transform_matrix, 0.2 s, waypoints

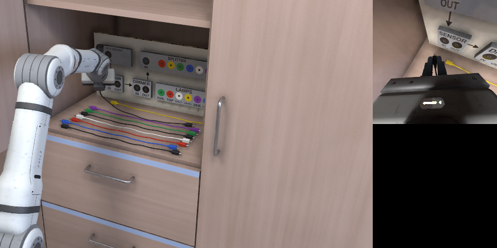R 766 193 75, 65 35 -67, 48 -88 0, 11. Base. Camera -530 -619 655, 85 31 -43, 36 -93 5
matrix: 0.585 0.478 0.655 0.766 0.321 -0.878 0.354 0.193 0.745 0.003 -0.667 0.075; gripper: 0.011
base: 0.000 0.000 0.000

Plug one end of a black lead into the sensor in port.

matrix: 0.634 0.310 0.708 0.770 0.209 -0.951 0.229 0.194 0.744 0.003 -0.668 0.077; gripper: 0.000
